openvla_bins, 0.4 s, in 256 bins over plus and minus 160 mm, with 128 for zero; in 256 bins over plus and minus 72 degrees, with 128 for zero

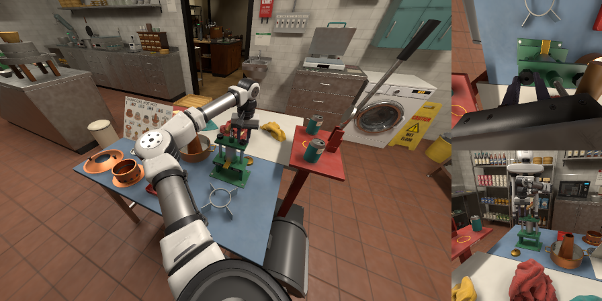R 79 -49 680, 0 75 66, -99 -8 9, 28. Base. Head 7 41. Camera 675, 0 -75 -66

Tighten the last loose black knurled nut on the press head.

128 128 128 127 155 151 100 128 128 128 128 128
